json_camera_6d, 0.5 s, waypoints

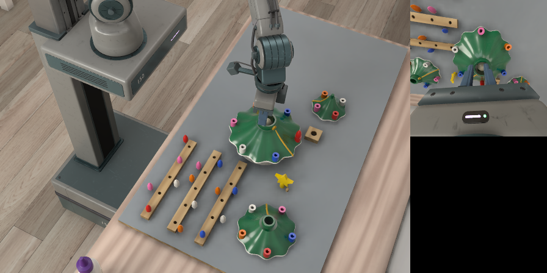R 147 -52 1287, 0 58 81, 25 -79 57, 23. Base. Camera 1155, 0 -58 -81
{"arm": {"position": [0.147, -0.052, 1.287], "rotation": [-0.969, -0.201, 0.142, 0.246, -0.786, 0.567], "gripper": 0.023}, "base": [0.000, 0.000, 0.000]}

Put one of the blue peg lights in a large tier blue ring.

{"arm": {"position": [0.064, 0.014, 1.286], "rotation": [-0.954, 0.244, -0.175, -0.300, -0.778, 0.553], "gripper": 0.023}, "base": [0.000, 0.000, 0.000]}
